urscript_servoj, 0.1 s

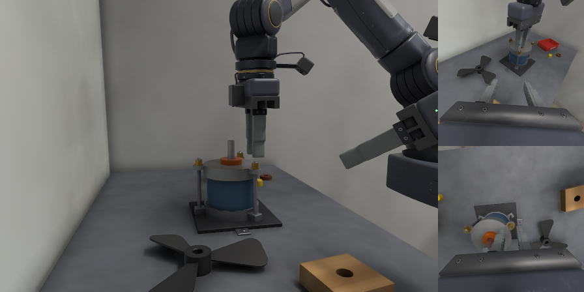R joints 11 34 18 94 -35 61 -142, 494 -218 142, -1 0 -100, 24 97 0, 23. L joints 22 43 41 123 -42 -7 -23, 443 -35 157, 35 -77 -53, -91 -41 0, 56. Torso joints 486. Base. Camera 790 266 235, -42 -90 -15, -91 42 -1
servoj([0.1840, 0.5897, 0.3156, 1.6388, -0.6068, 1.0596, -2.4742]) # right
rq_move(201) # right
servoj([0.3760, 0.7532, 0.7118, 2.1502, -0.7327, -0.1195, -0.4004]) # left
rq_move(126) # left
set_torso([0.486])
set_base([0.000, 0.000, 0.0000])

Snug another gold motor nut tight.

servoj([0.1899, 0.5916, 0.3211, 1.6420, -0.6122, 1.0576, -2.5036]) # right
set_base([0.000, 0.000, 0.0001])
